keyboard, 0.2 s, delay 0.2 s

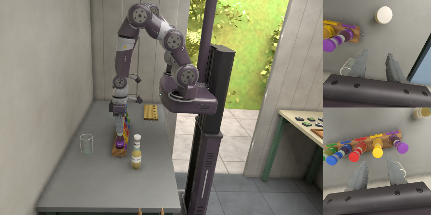R -176 478 1166, 1 100 0, 6 0 -100, 43. L -153 519 962, 0 100 0, 7 0 -100, 42. Base. Camera 744, 3 39 92, 100 -8 0

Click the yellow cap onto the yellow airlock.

esc
